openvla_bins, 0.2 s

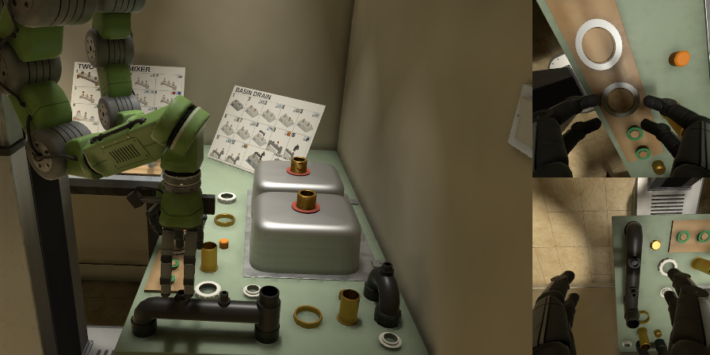R -144 152 814, -5 92 39, -2 -39 92, 126, tips 18 -74 147, 18 74 147, -18 74 147, -18 -74 147. L -221 139 1154, -4 92 39, 93 18 -32, 56, tips 18 36 136, 18 -36 136, -18 -36 136, -18 36 136. Base. Camera 637, 5 -92 -38

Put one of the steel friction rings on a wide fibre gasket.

128 128 128 128 128 128 255 128 128 128 128 128 128 128 128 128 128 128 128 128 129 129 128 128 128 113 128 128 128 128 128 128 128 128 128 128 128 128 128 128 128
